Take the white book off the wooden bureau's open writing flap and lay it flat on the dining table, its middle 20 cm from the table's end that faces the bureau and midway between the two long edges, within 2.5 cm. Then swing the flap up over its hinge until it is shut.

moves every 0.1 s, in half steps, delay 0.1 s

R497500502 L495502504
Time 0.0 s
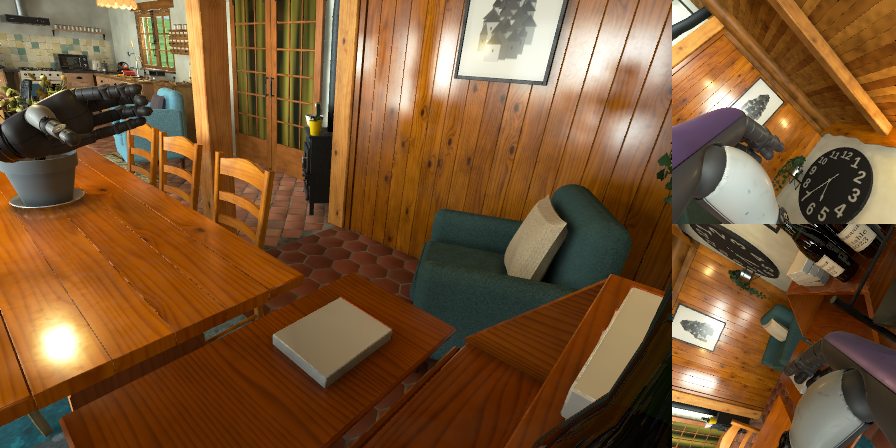C523 R416544291478498598592533521168t526481716i537682718m507683719r478684713l451681680e342642219 L371534471593494463469540414168t526519716i537318718m507317719r478316713l451319680e223650435

Lt500501500i500498500
Lt500507497i500489495m500495497r500498499
Lt500516492i500478489m500488492r500491494l500494497
Lt502518490i500483489m500481487r500482488l501490493
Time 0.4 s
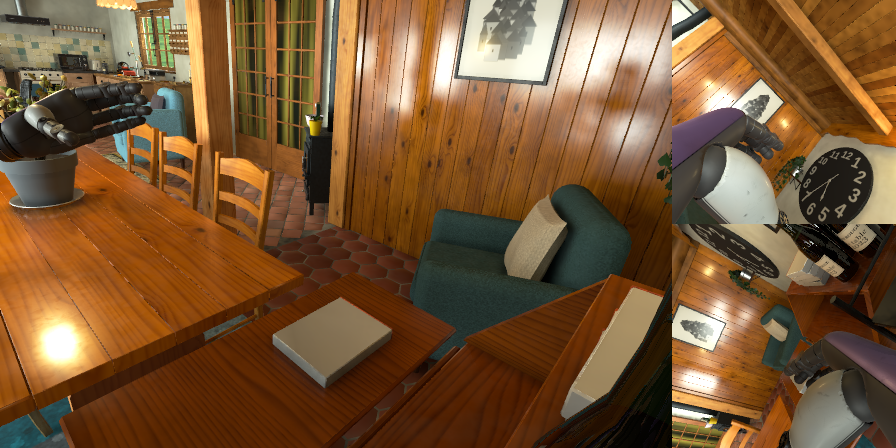C523 R416544291478498598592533521168t526482716i537682718m507683719r478684713l451681680e342642219 L371534471593494463468540414168t526522715i537311715m507314717r478315712l451319680e223650435

Lt499515491i500487489m500490491r501487490l501485489
Lt499511493i500494493m500488491r500486490l499480485
Lt495506496i500496495r500491493
Lt497503497
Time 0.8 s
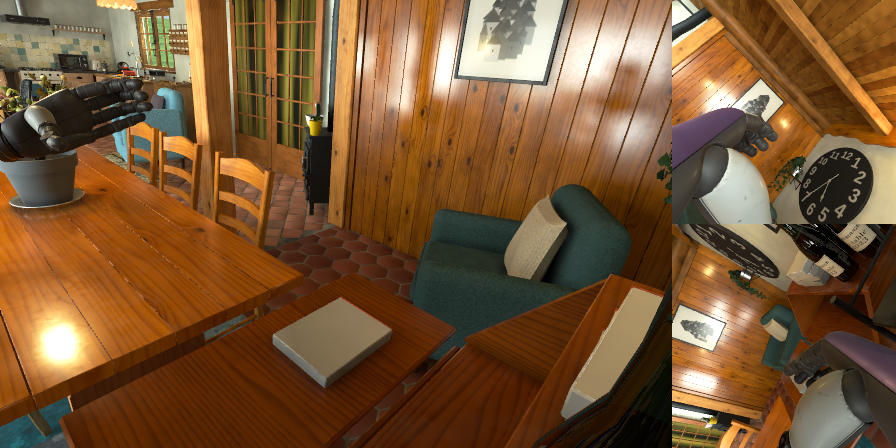C523 R416544291478498598592533521168t526482716i537682718m507683719r478684713l451681680e342642219 L371534471593494463469540414168t526542703i537294702m507296704r478296698l452303668e223650435

Lt501499499i500501501m500500501r500500501l499500500
L500510503503502500500t503495501i500505504m500505504r500505504l500503503
L501516502508502504500t502495502i500505504m500505504r500505505
L504524499514504509500t500499501i500501500m500501500r500504503
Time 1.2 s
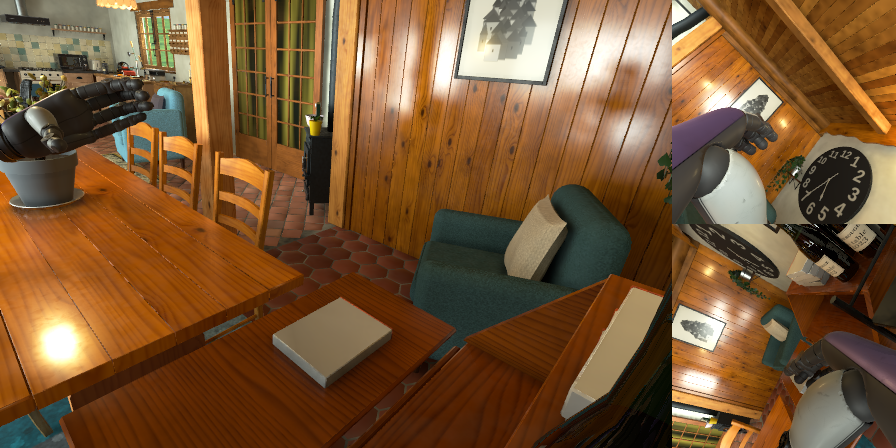C523 R416544291478498598592533521168t526482716i537682718m507683719r478684713l451681680e342642219 L372535471592495462468542415168t526540703i537297704m507296705r478295699l451302667e222649435

L508530497519506513500t500494502i500502501m500501500
L514538495525508517500t500499501i500501502m500501502
L518546494529508519500t500496501i500503502m500502502
L522548489529508519500t500490504i500507503m500505502
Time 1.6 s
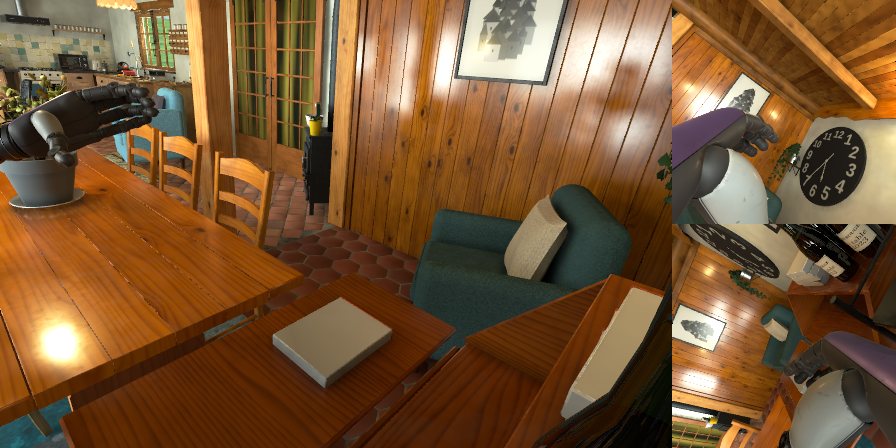C523 R416544291478498598592533522168t526482716i537682718m507683719r478684713l451681680e342642219 L375544469590514458457553427168t526536705i537299706m507298707r478298701l451302668e211638445

L523548488529506519500t500499500i500501501m500501500
L527548486531506519500t500504499i500498500m500499500
L531550485533506518500
L534550482532506516500
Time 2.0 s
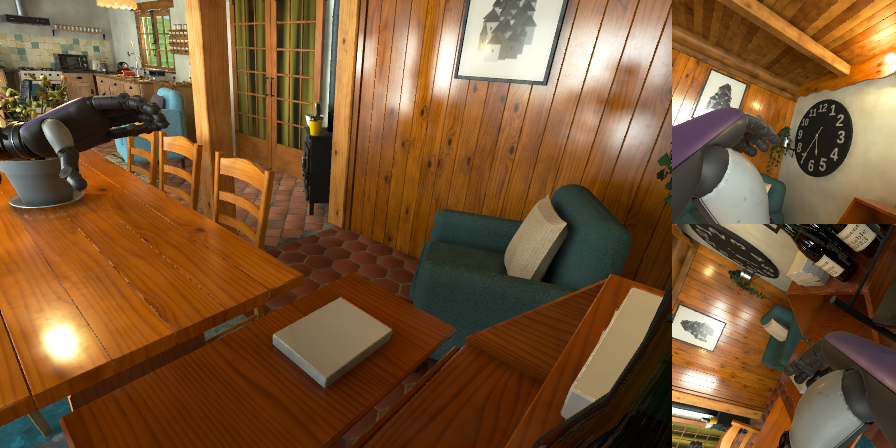C523 R416544291478498598592533521168t526482716i537682718m507683719r478684713l451681680e342642219 L381553466585533459447561441168t526535705i537300707m507299707r478298701l451302668e209631451

L537550480533504515500
L542552477533504515500
L547552473534504512500
L555552470535504511500
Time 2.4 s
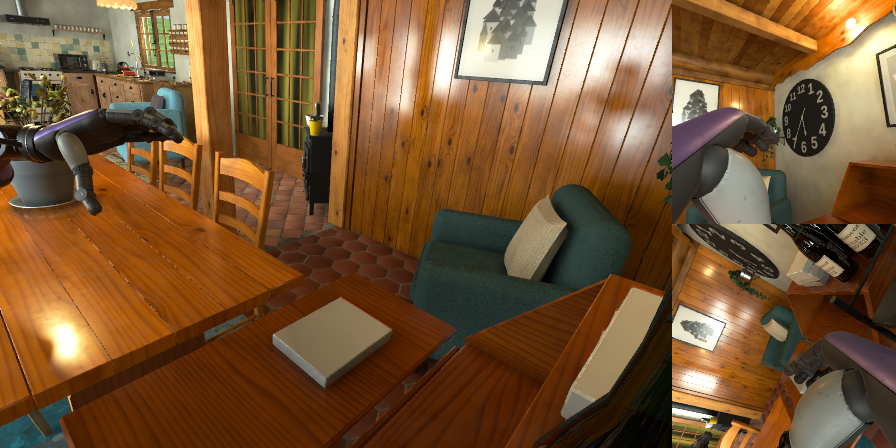C523 R416544291478498598592533521168t526481716i537682718m507683719r478684713l451681680e342642219 L390565461578552466438568461168t526537705i537300707m507299707r478298701l451302668e210623461

L558554468534502510500
L564554463536502508500
L569556459536504506500
L577554456535504504500
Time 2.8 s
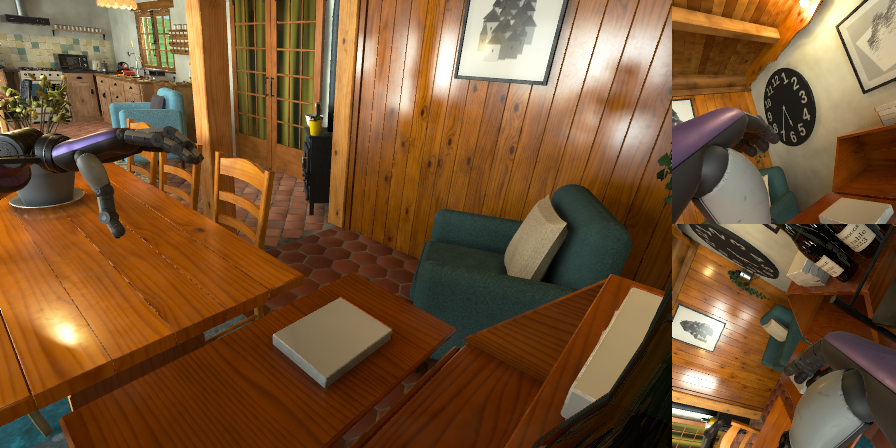C523 R416544291478498598592533521168t526482716i537682718m507683719r478684713l451681680e342642219 L404577454573565479431570482168t526537705i537300707m507299707r478298701l451302667e217615471

L580552457534504502500
L583548457533504498500
L584546456530504498500
L579540459526504496500e614482531
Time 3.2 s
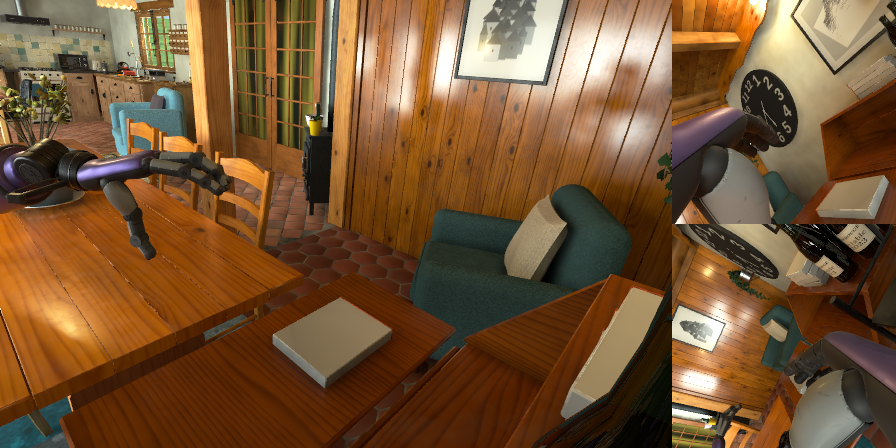C523 R416544291478498598592533521168t526482716i537682718m507683719r478684713l451681680e342642219 L422589445570571494429570503168t526537705i537300707m507299707r478298701l451302667e234609481

L571532465521506495500e601472530
L564530468518506494500e594476523
L560526474515506494500e591488513
L556524474514508495500e590496504
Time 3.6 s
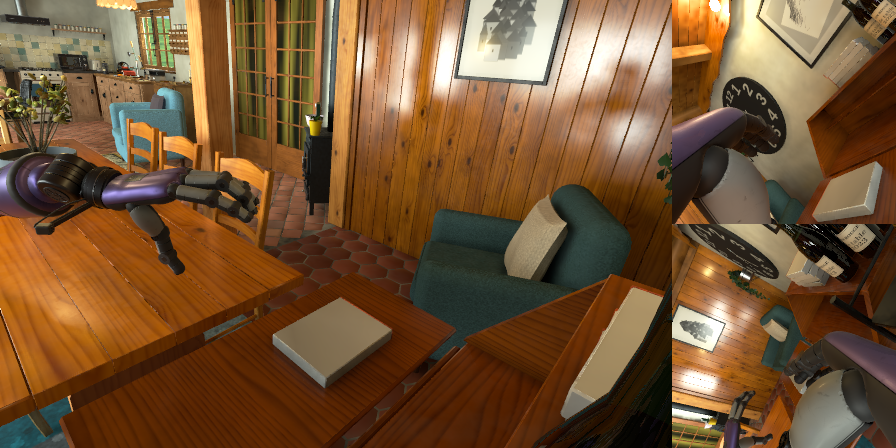C523 R416544291479498598592533521168t526481716i537682718m507683719r478684713l451681680e342642219 L439597438569572505428567517168t526537705i537300707m507299707r478298701l451302667e252602488

L552522477514508495500e586502499
L552520479511508495500
L553520481509508496500e583528481
L555518480509508496500e588550465
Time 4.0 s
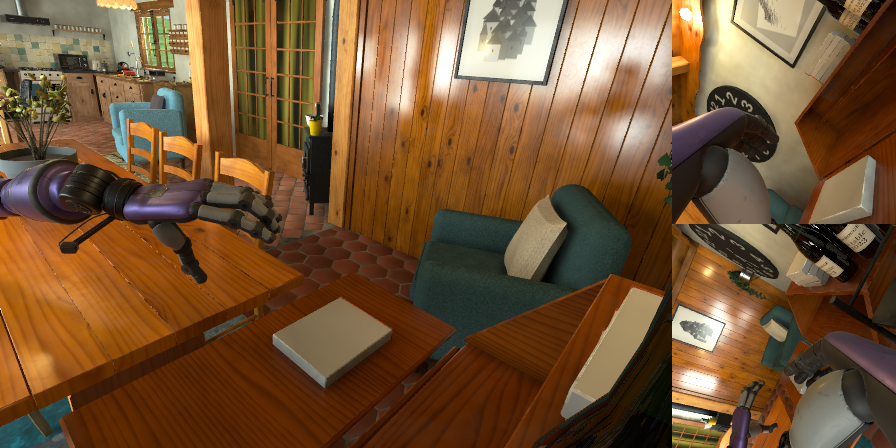C523 R416544291479498598592533521168t526482716i537682718m507683719r478684713l451681680e342642219 L451602433568573510428563529168t526537705i537300707m507299707r478298701l451302667e267598490

L557518476510510497500e594562456
L561520475512510499500e601564449
L567524476513510501500e605564441
L571522475512512503500e611562431
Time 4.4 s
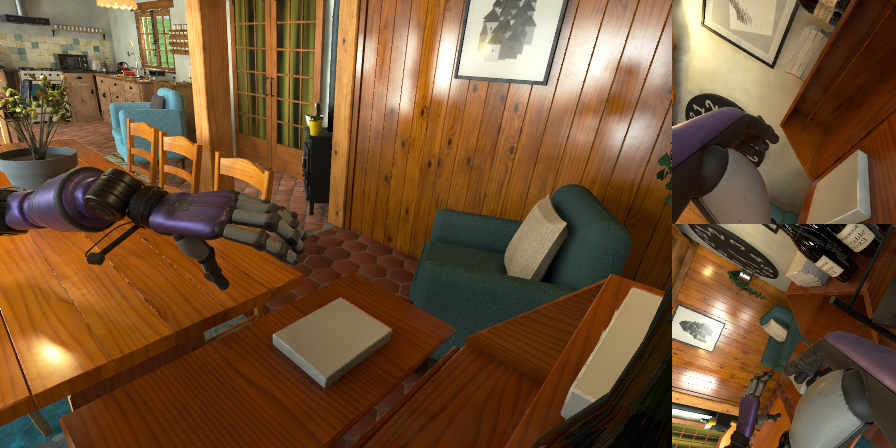C523 R416545291479498598592533521168t526482716i537682718m507683719r478684713l451681680e342642219 L465607428565574515427556540168t526537705i537300707m507299707r478298701l451302667e283605484

L573522474515512507500e618556424
L577524476514512509500e625550416
L578528478517512513500e632540409
L575528480517512517500e634528402
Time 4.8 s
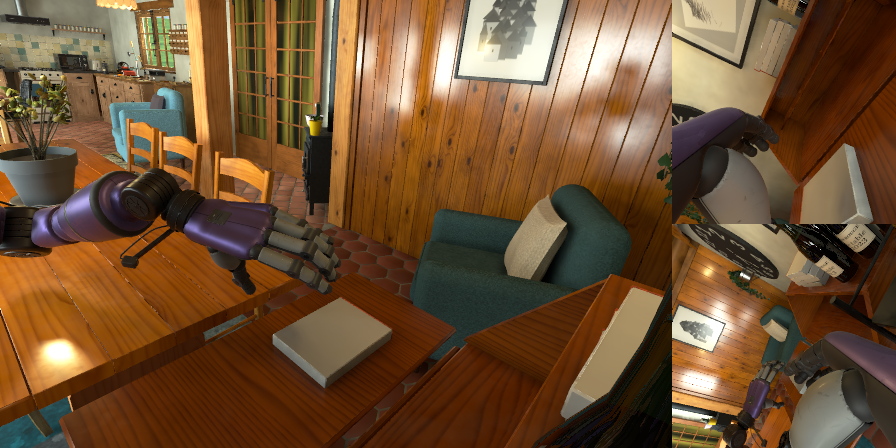C523 R416544291479498598592533521168t526482716i537682718m507683719r478684713l451681680e342642219 L481614424558579520426540553168t526537705i537300707m507299707r478298701l451302668e305612473

L566526482519512519500e629504408
L558524485520512520500e617478427
L550522491519508519500
L541518492517506517500
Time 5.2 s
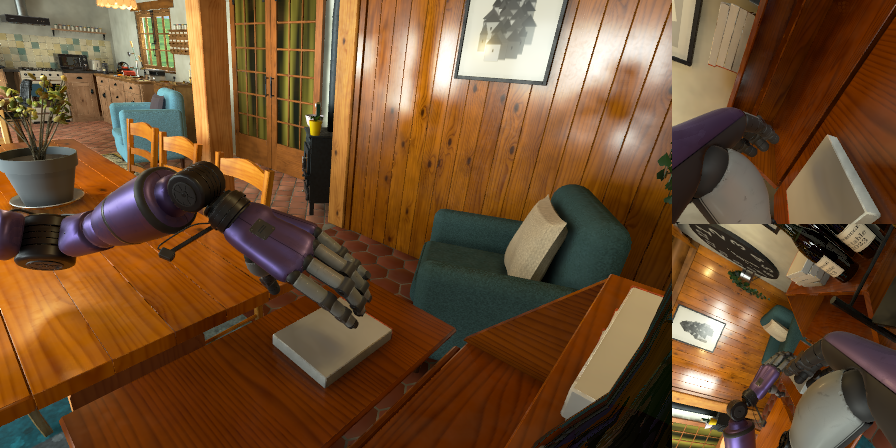C523 R416544291478498598592533521168t526481716i537682718m507683719r478684713l451681680e341642219 L494621422543585529426515566168t526537705i537300707m507299707r478298701l451302667e330610458

L530514493514506512500
L520508497510506507500
L513506498505504504500
L509504499503502500500
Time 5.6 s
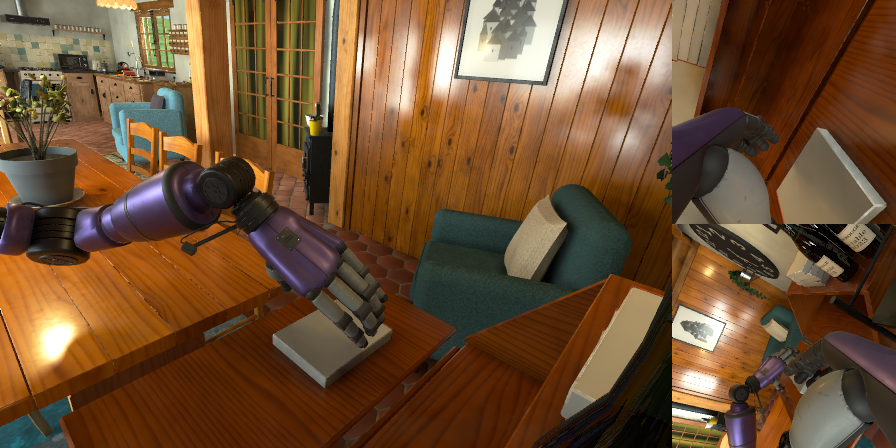C523 R416544291478498598592533521168t526482716i537682718m507683719r478684713l451681680e342642219 L500624421533587537428498570168t526537705i537300707m507299707r478298701l451302667e344602451

hold
hold
hold
hold
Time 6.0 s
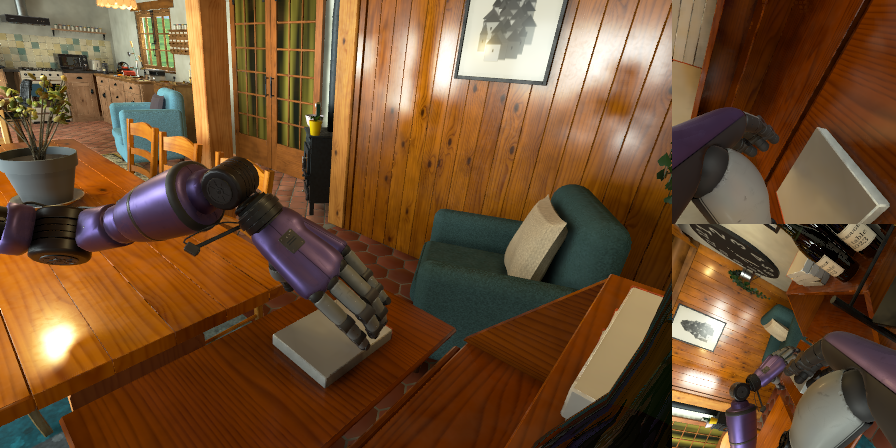C523 R416544291478498598592533522168t526482716i537682718m507683719r478684713l451681680e342642219 L500624421533586538429497570168t526537705i537300707m507299707r478298701l451302667e346601450

hold
hold
L497502502
hold
hold
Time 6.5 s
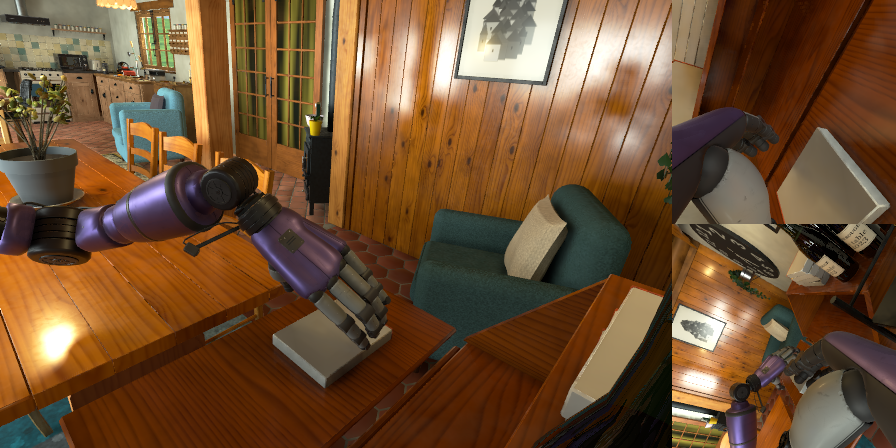C523 R416544291478498598592533521168t526482716i537682718m507683719r478684713l451681680e342642219 L500625421534586537429498570168t526537705i537300707m507299707r478298701l451302667e345601450

hold
L502510506496498505500t500496503i500505504m500505504r500505504l500506505
L508522511491498509500t500495504
L513534515487500512500i500506504m500505504r500505504l500506505
L514542519485500513500i500504503m500504503r500504503
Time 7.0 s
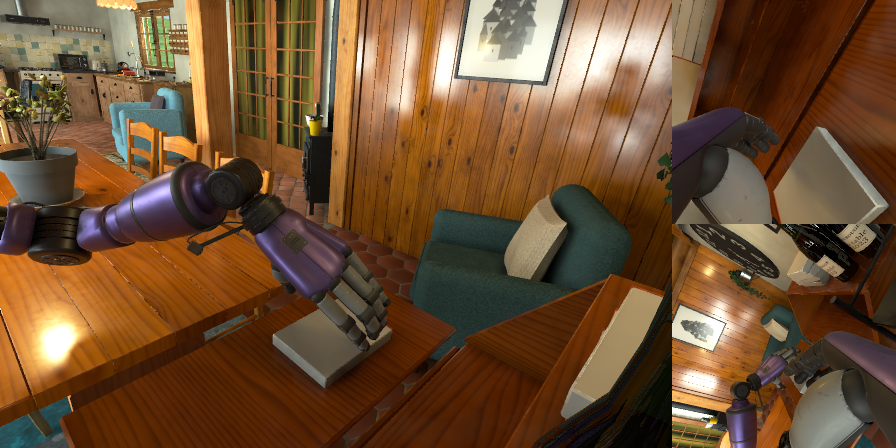C523 R416544291478498598592533521168t526481716i537682718m507683719r478684713l451681680e342642219 L501627422530589535428497570168t526534707i537303710m507303710r478302704l451306671e347600449

L513542518485498513500t501498501
L512542513487498512500t501498501
L507540510492498506500t500497501i500502500m500501500
L504536505i500500499
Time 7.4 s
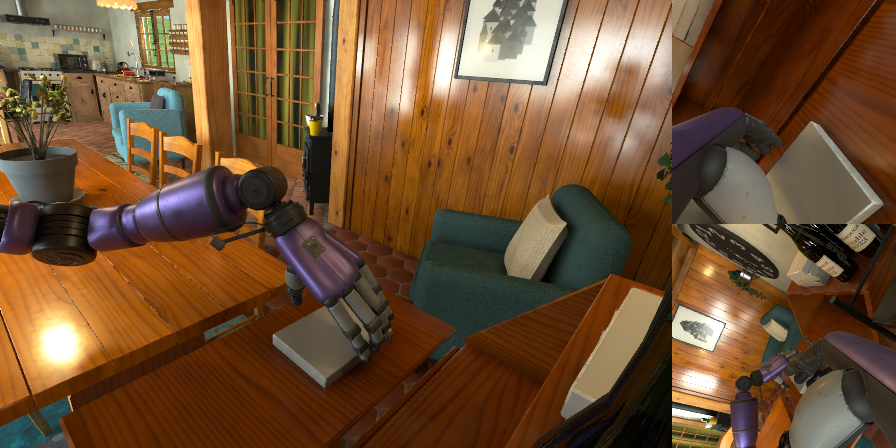C523 R416544291478498598592533521168t526482716i537682718m507683719r478684713l451681680e342642219 L504636424519595525429496570168t527530709i537307713m507306713r478306707l451309673e354597443

L498530504
L497522502i500499500
hold
hold
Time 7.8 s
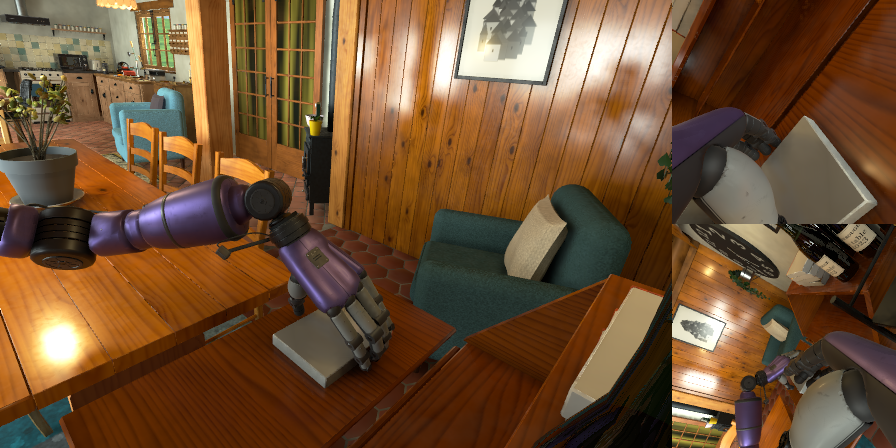C523 R416544291478498598592533521168t526482716i537682718m507683719r478684713l451681680e342642219 L505642425519595524428497570168t526528710i537307712m507307713r478306707l451309673e353599442

L497500502
hold
hold
hold
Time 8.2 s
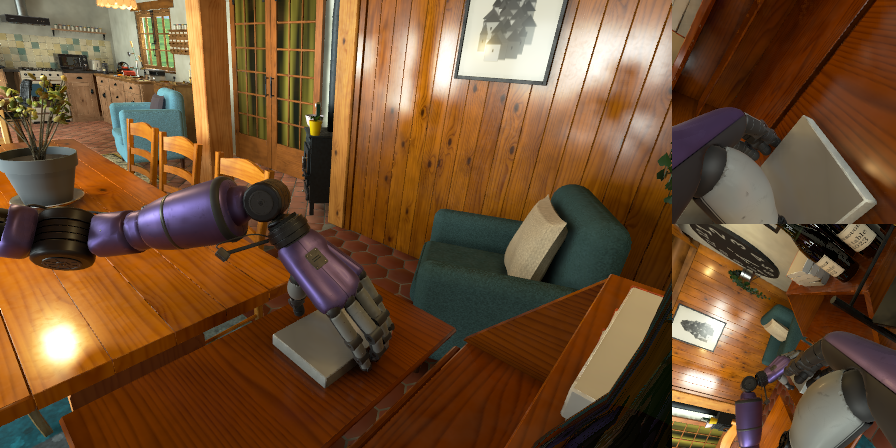C523 R416544291478498598592533521168t526482716i537682718m507683719r478684713l451681680e342642219 L505642425519595524428497570168t526528710i537307712m507307713r478306707l451309673e353599443

Lt501481507i501513504m500513502
Lt501489504i502513504m499513502
Lt502484506i503513504m498512502
Lt503476506i503513503m499510502
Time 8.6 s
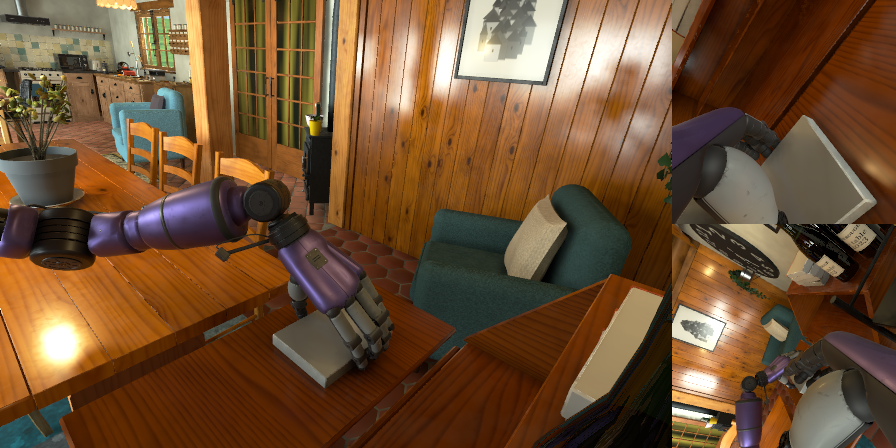C523 R416544291478498598592533521168t526482716i537682718m507683719r478684713l451681680e342642219 L505642425519595524428497570168t527516715i538318716m507318715r478306707l451309673e353599443

Lt503476506i503514503m498510502
Lt502475506i503514503m498511502
Lt502475505i503514503
Lt503474505
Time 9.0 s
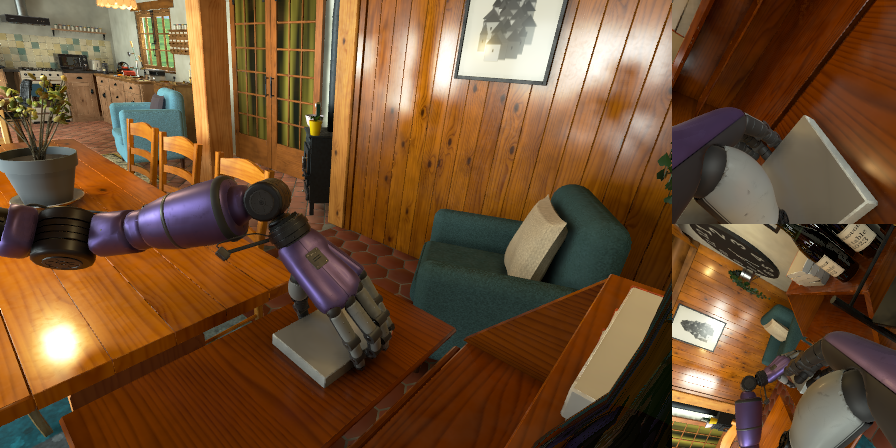C523 R416544291478498598592533521168t526482716i537682718m507683719r478684713l451681680e342642219 L505642425519595525428496569166t528513717i541321717m505320716r478306707l451309673e353598442

Lt503472505
hold
Lm499512501
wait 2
R497494502e501496477 L498500501e516490478
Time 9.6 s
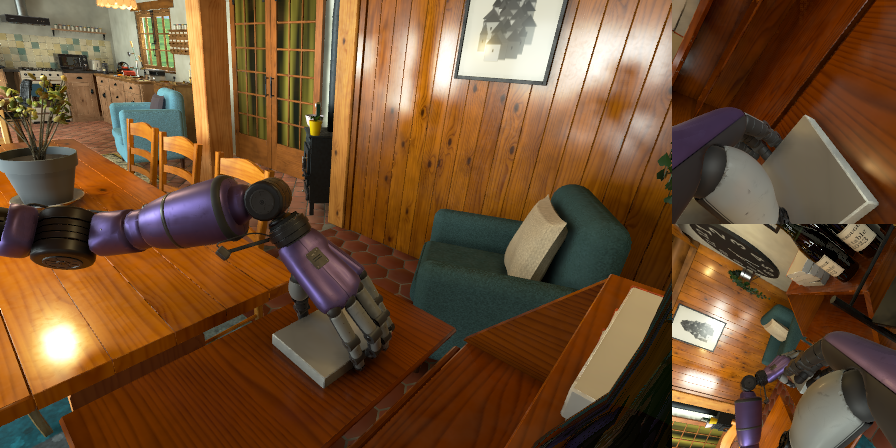C523 R416544291478498598592533521168t526482716i537682718m507683719r478684713l451681680e342642219 L505642425518595525428496569166t529513718i542320717m505320716r478306707l451309673e354598442

R497482502e502488462 L498488501e517480475
R497470502499500498500e501474454 L498472501e516468471
R496460501e499464454 L497454502e516456471
R494452502e500456453 L498442501e519444469
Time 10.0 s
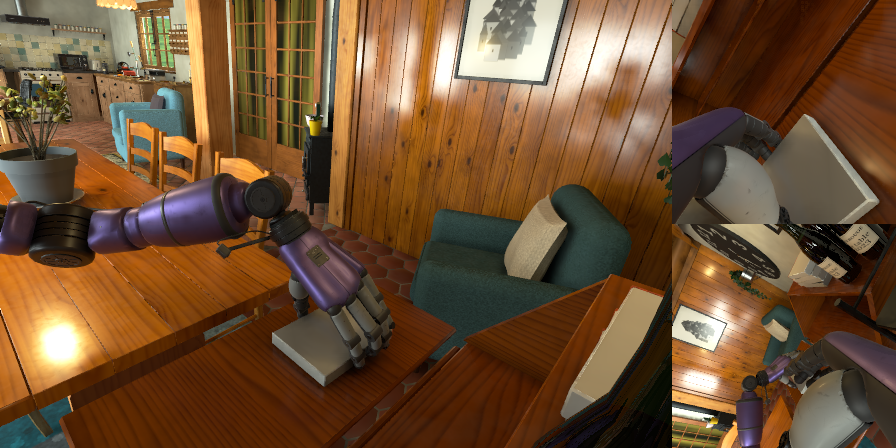C523 R416541291478498598592532522168t526482716i537682718m507683719r478684713l451681680e342639214 L505640425519595525428496570166t531513718i543320716m505320716r478306707l451309673e353596442

R497448502e504452455 L498438501e522440469
R498454501e502456462 L497448500e522444469
R497460502e496460468 L497456500e520446470
R497460502e493462473 L496460501e520448470
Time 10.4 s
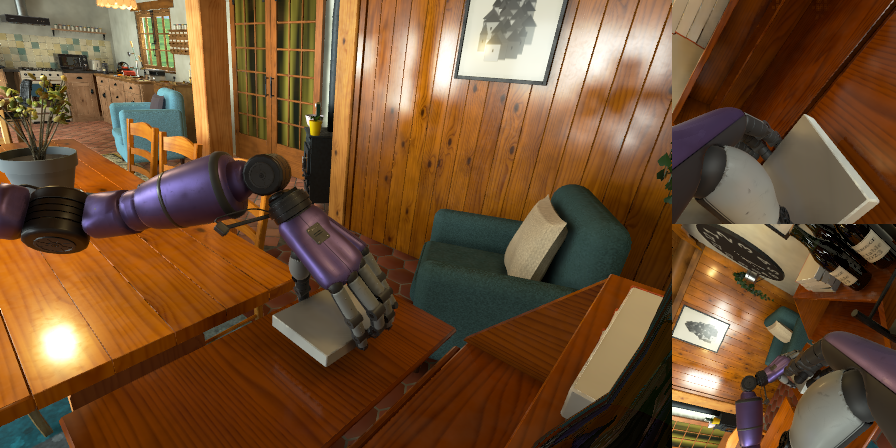C523 R415530291478498597592532522168t526481716i537682718m507683719r478684713l451681680e344628207 L505627425519595524428497570166t531512718i543320716m505320716r478306707l451309673e353586440

R497462502e491462474 L497460502e519446471
R497462502e493460473 L497458502e520444470
R497460502e493460473 L498456501e520444470
R497460502e493460473 L498458501e520446470
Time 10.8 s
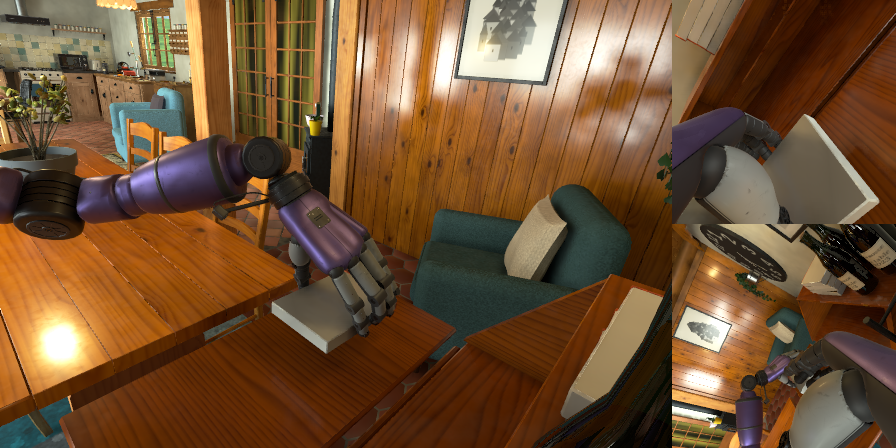C523 R415521291478498597592532522168t526481716i537682718m507683719r478684713l451681680e343619203 L505619425519595524428497570166t531512718i543320716m505320716r478306707l451309673e353576439

R497462502e496460474 L496460501e520446470
R497462502e494462475 L496462501e520448470
R497464502e492462476 L497462500e521448467
R497462502e494460475 L497460500e521446467
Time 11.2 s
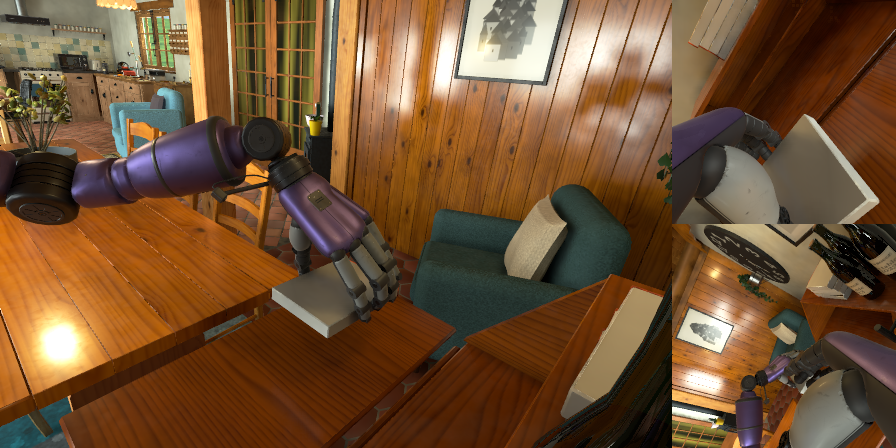C523 R415512291478498597592532522168t526481716i537682718m507683719r478684713l451681680e342610199 L505610425519595524428497570166t531512718i543320716m505320716r478306707l451309673e353567438

R497460502e496458474 L496458501e522444469
R498502501500500500500 L493500500e523488473
Le521486477
R497496500
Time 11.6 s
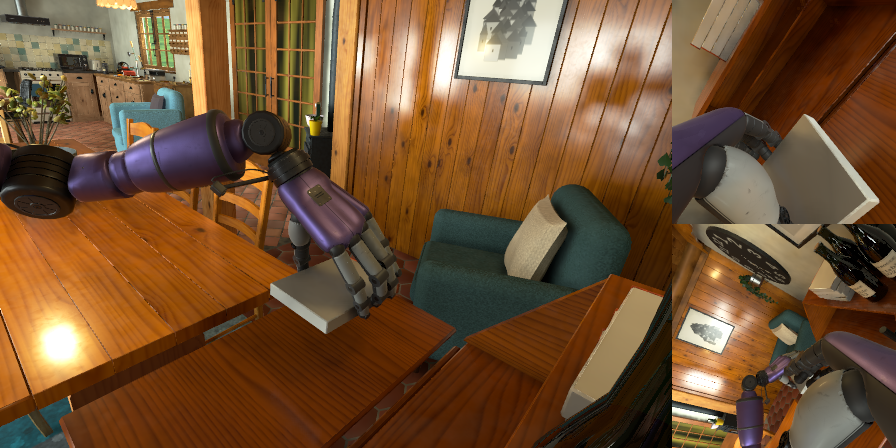C523 R415509291478498598592532521168t526481716i537682718m507683719r478684713l451681680e342606198 L504609425518595524428496570166t532513718i543320716m505320716r478306707l451309673e352565437

hold
hold
L498500501
hold
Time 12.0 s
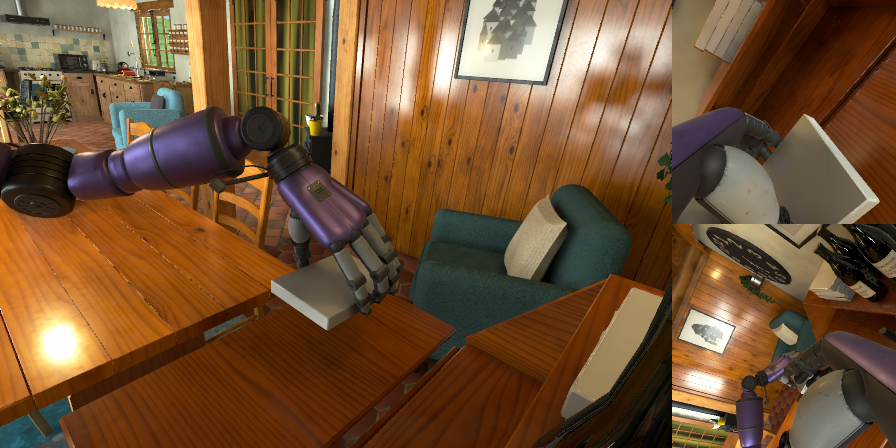C523 R415509291478498598592532522168t526481716i537682718m507683719r478684713l451681680e342606198 L505607425519595524428497570166t531512718i543320716m505320716r478306707l451309673e352564437

R495496504499500498500
R495494506498500497500
R495492506496500495500
R496488508497498492500
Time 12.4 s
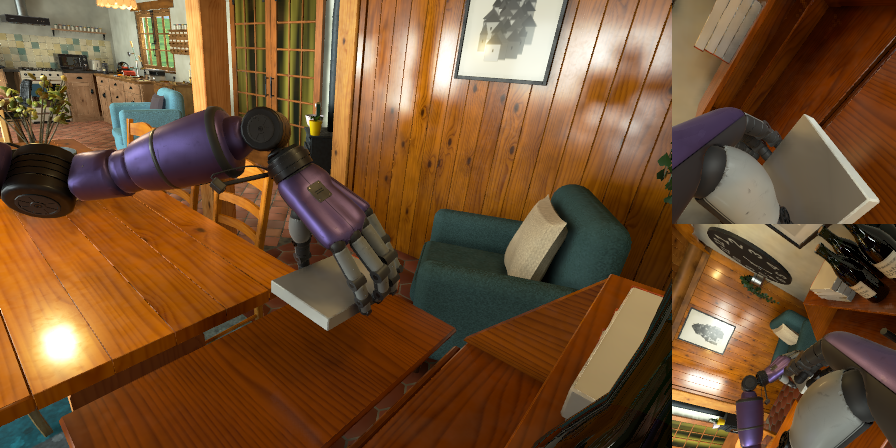C523 R415508291478498597592531522168t526481716i537682718m507683719r478684713l451681680e342606198 L505607425519595524428497570166t531512718i543320716m505320716r478306707l451309673e353564437

R496486508496498491500e515486477
R496484508492498489500e519480469
R502500496502500499500 L496498498
hold
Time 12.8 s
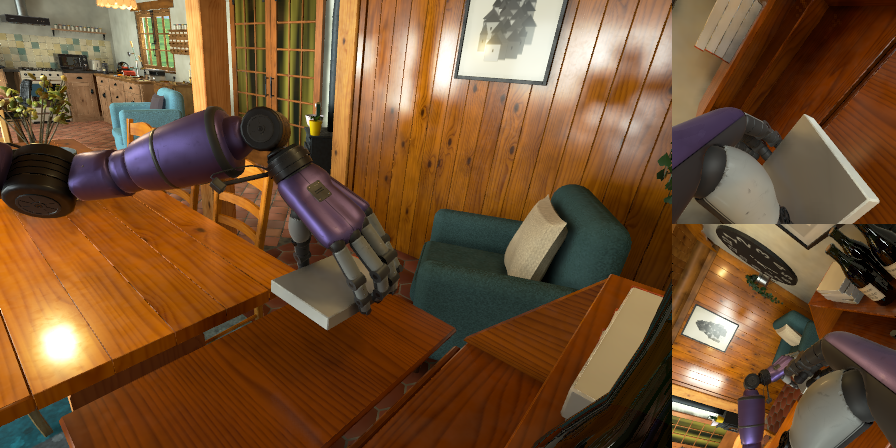C523 R413506293477501597593528522168t526481716i537682718m507683719r478684713l451681680e344604198 L505607425519595524428497570166t531512718i543320716m505320716r478306707l451309673e352564437

R504508495501500502500
hold
R496502498
R496500501500500500500e497502500
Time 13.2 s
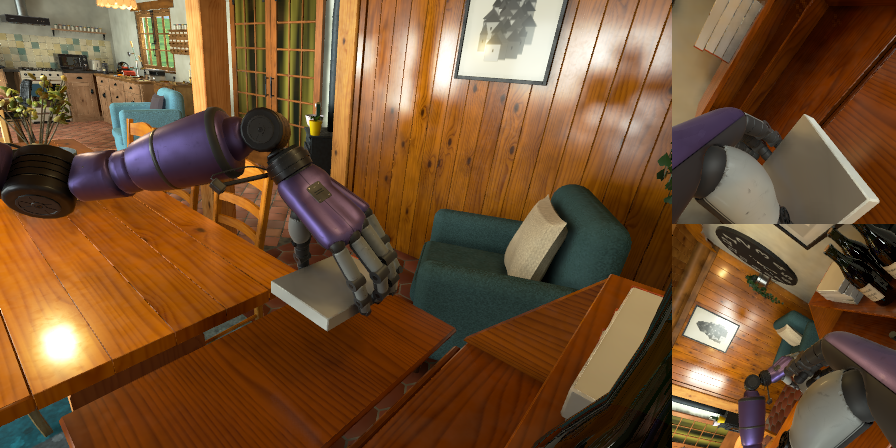C523 R415507293476500597593528523168t526481716i537682718m507683719r478684713l451681680e343605198 L504607425519595524428497570166t531512718i543320716m505320716r478306707l451309673e352564437

R497500500e496504515
Re496504528
Re497502530
L497498502
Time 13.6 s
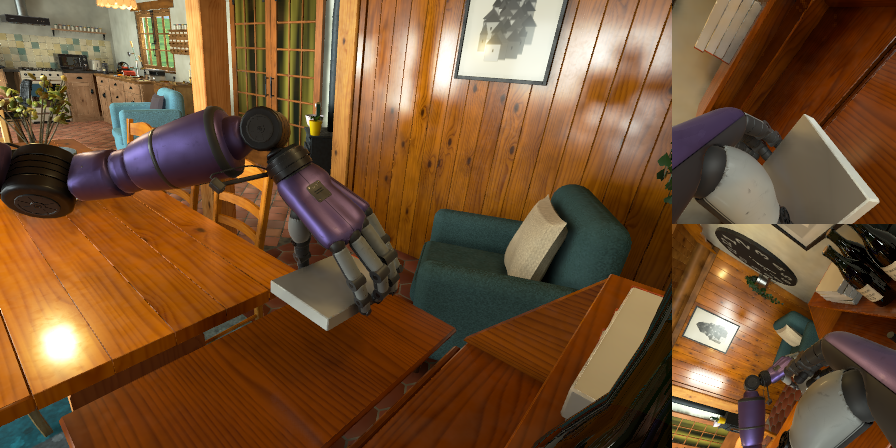C523 R415507292477499597593528523168t526481716i537682718m507683719r478684713l451681680e343605202 L504606424519595524428497570166t531512718i543320716m505320716r478306707l451309673e352564437

hold
hold
hold
R497500502 L488500504500498500500
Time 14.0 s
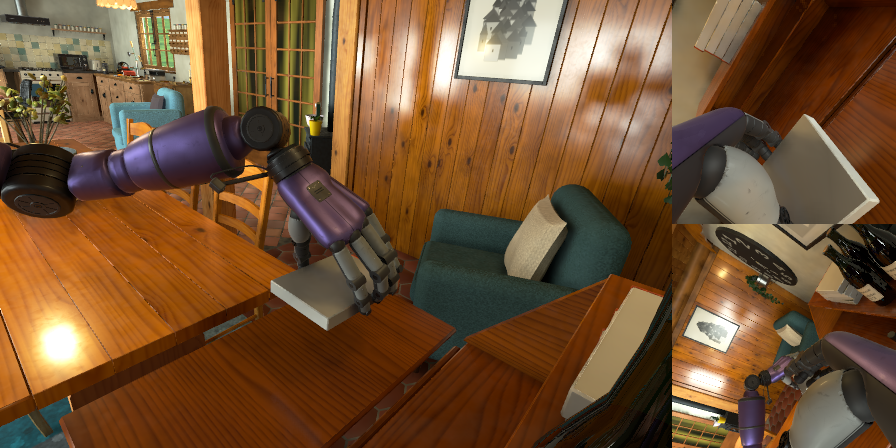C523 R415507292476499597593528523168t526481716i537682718m507683719r478684713l451681680e343605205 L504606424519595524428497570166t531512718i543320716m505320716r478306707l451309673e352564437

L479500505
L467500509500494500500
L455502513500492500500
R495500504 L441506518500490500500
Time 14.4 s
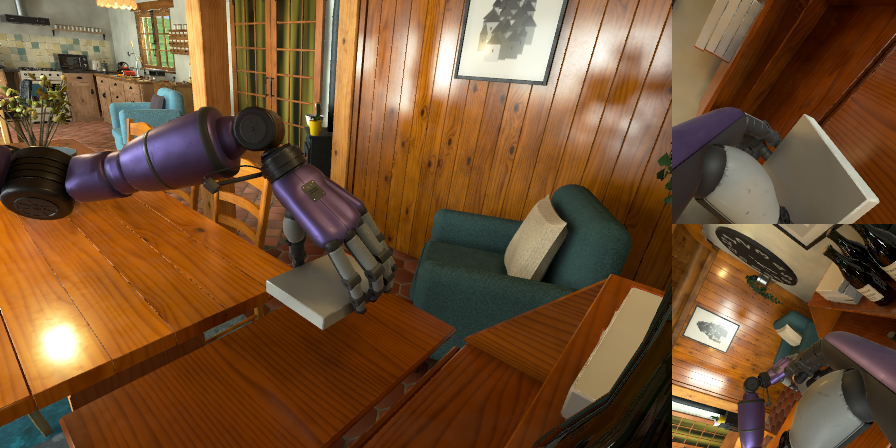C523 R415507292476499597593528523168t526481716i537682718m507683719r478684713l451681680e343605205 L501606425519595525427497568166t531512718i543320716m505320716r478306707l451309673e349567440

L429508522498488501500
L417510526497484502500
L407510528498482504500
L401512530499480506500
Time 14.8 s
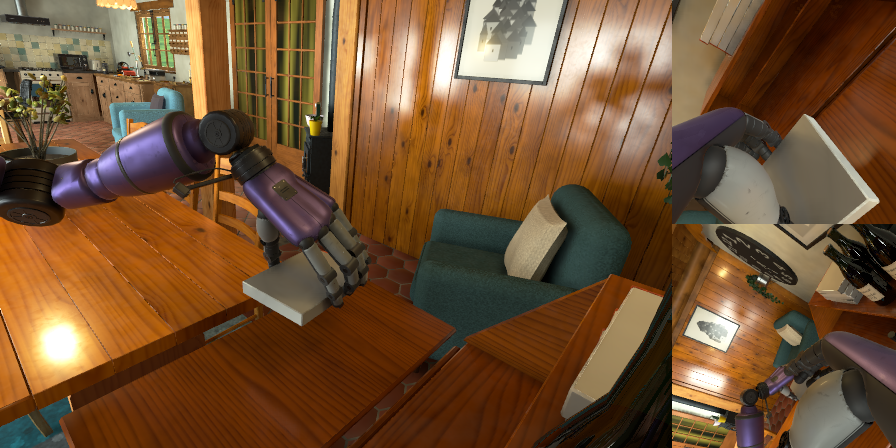C523 R415507292476499597593528523168t526481716i537682718m507683719r478684713l451681680e343605205 L487607429519594527420499560166t532512718i543320716m505320716r478306707l451309673e335576449

L398514530498480507500
L398516533499480508500
L396518534500480510500
L396518534500480510500
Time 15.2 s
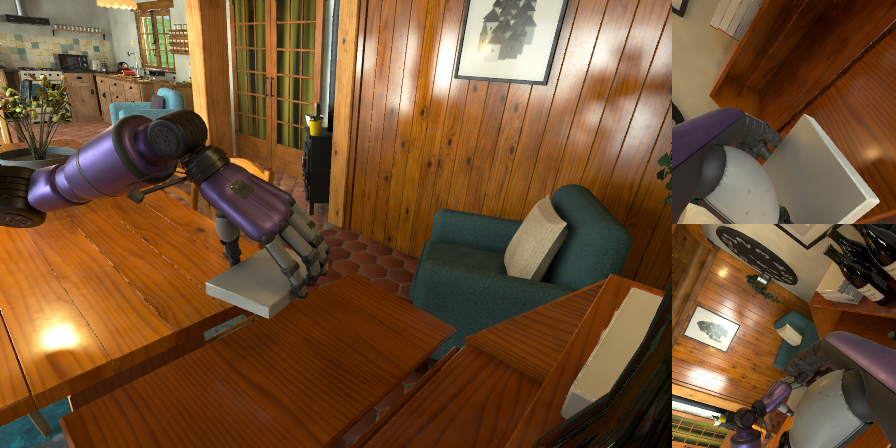C523 R415507292476499597593528523168t526481716i537682718m507683719r478684713l451681680e343605205 L465609435516594529412501548166t532512718i543320716m505320716r478306707l451309673e315583461

L396518531499480508500
L396520534500480510500
L396522534500480510500
L397522535500480510500e461506508
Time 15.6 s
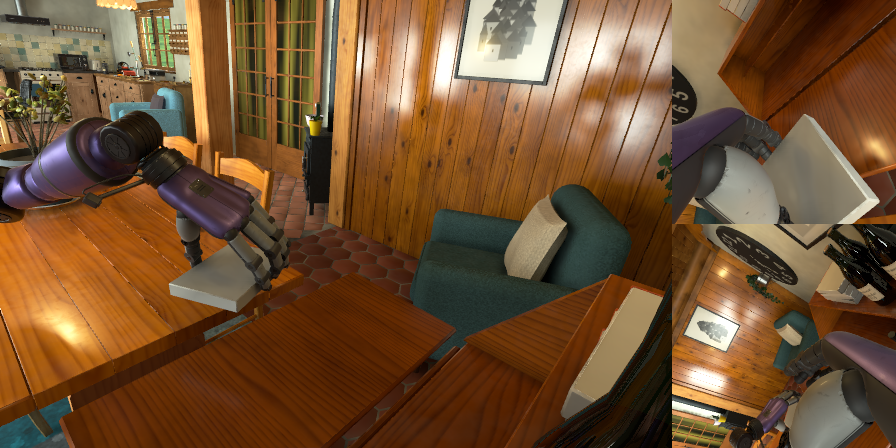C523 R414507292476499597593528523168t526481716i537682718m507683719r478684713l451681680e343605205 L440612441512594531405501533166t531513718i543320716m505320716r478306707l451309673e290586472

L396522534500478510500
L396524534501478512500
L398526533503478510500
L399530531503478510500e469528485
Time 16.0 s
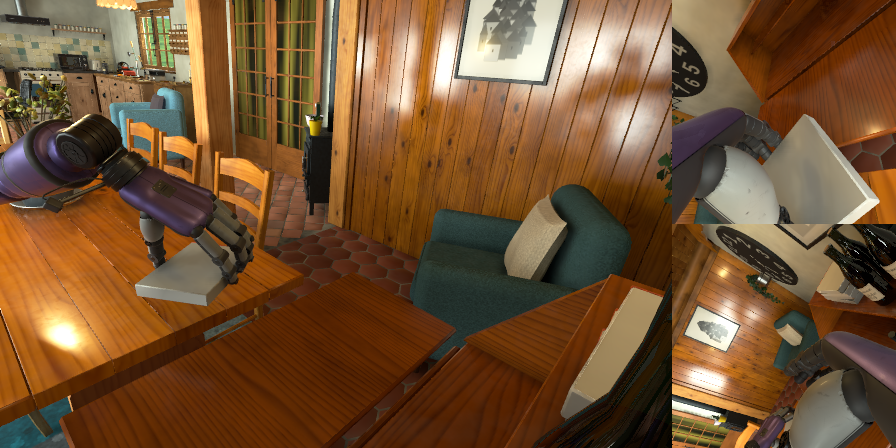C523 R414507292476499597593528523168t526481716i537682718m507683719r478684713l451681680e342605205 L421615447508595531402502520166t532513718i543320716m505320716r478306707l451309673e274587475

L401532530501478512500e476552463
L404536528501480512500e476544468
L407536526501480512500
L416538524503486510500
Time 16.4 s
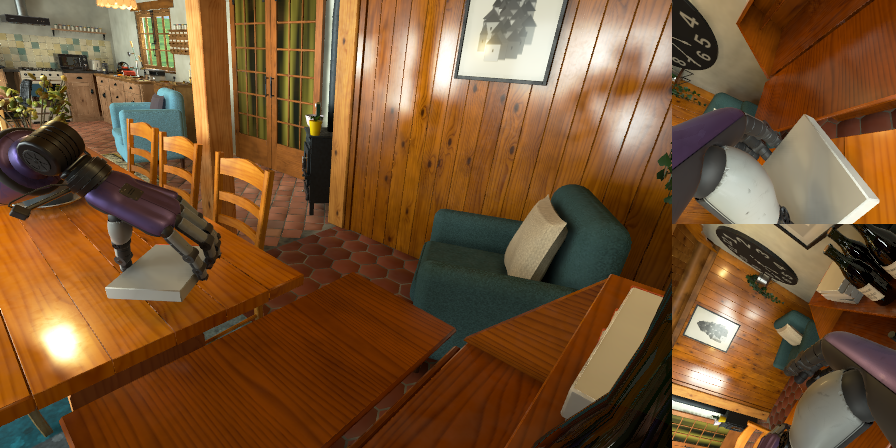C523 R415507292476499597593528523168t526481716i537682718m507683719r478684713l451681680e342605205 L400620453504595531400502506166t532513718i543320716m505320716r478306707l451309673e254594471

L428538520503492510500
L446540514
L463540510
L478534507
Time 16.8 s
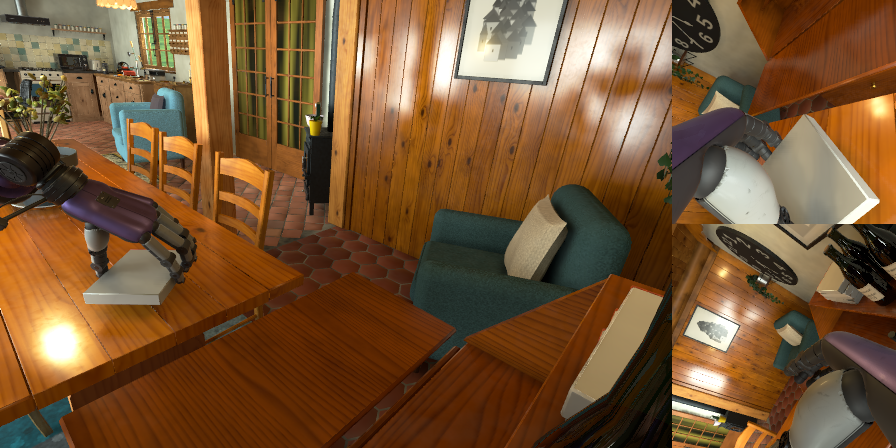C523 R414507292476499597593528523168t526481716i537682718m507683719r478684713l451681680e343605205 L383628457500595532400500499166t532513718i543320716m505320716r478306707l451309673e236596467

L488524504
L494512502
hold
hold
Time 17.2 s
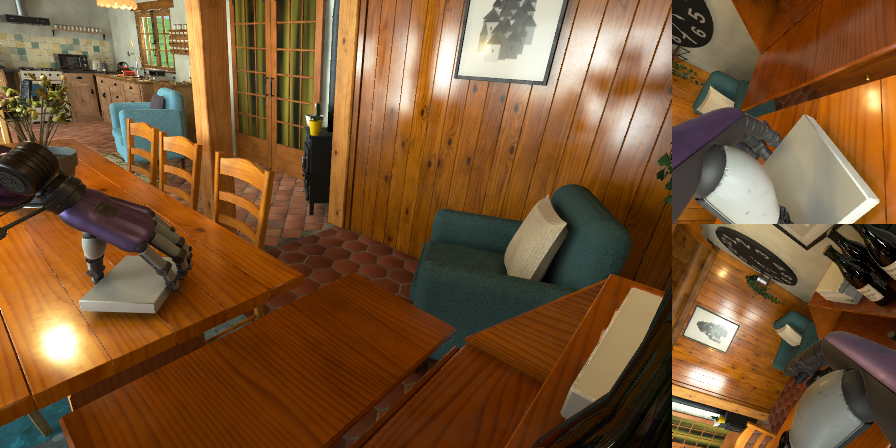C523 R414507292476499597593528523168t526481716i537682718m507683719r478684713l451681680e343605205 L381633458497595532400498499166t532513718i543320716m505320716r478306707l451309673e235597466

hold
hold
hold
L498502501
hold
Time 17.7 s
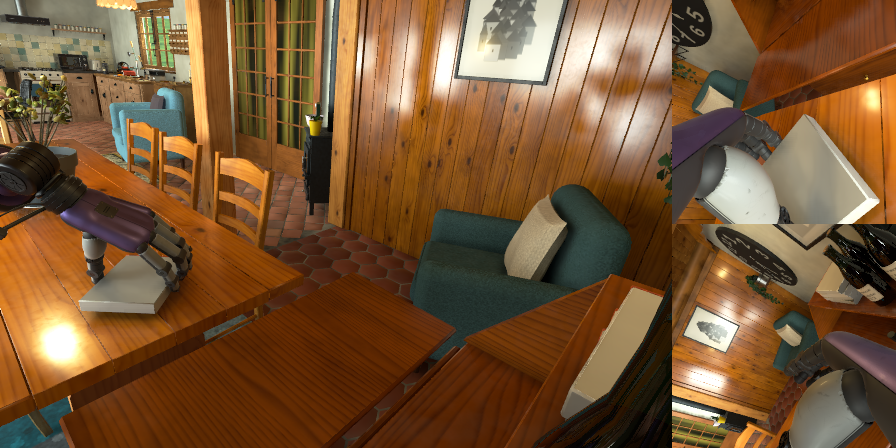C523 R414507292476499597593528523168t526481716i537682718m507683719r478684713l451681680e342605205 L381632458497595532400497499166t532513718i543320716m505320716r478306707l451309673e235596466

hold
hold
L496510501
L496522501
L496526501
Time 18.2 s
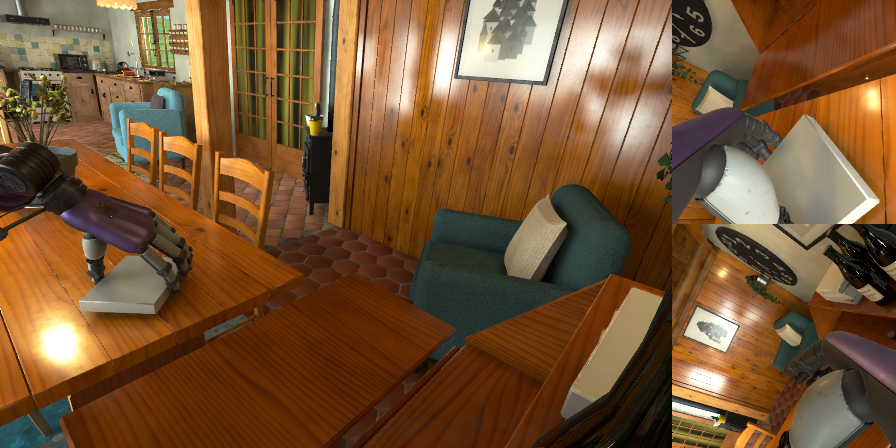C523 R414507292476499597593528523168t526481716i537682718m507683719r478684713l451681680e342605205 L381633458497595533400497499166t532512718i543320716m505320716r478306707l451309673e235597466

L498520501
L498512501
L497510500
hold
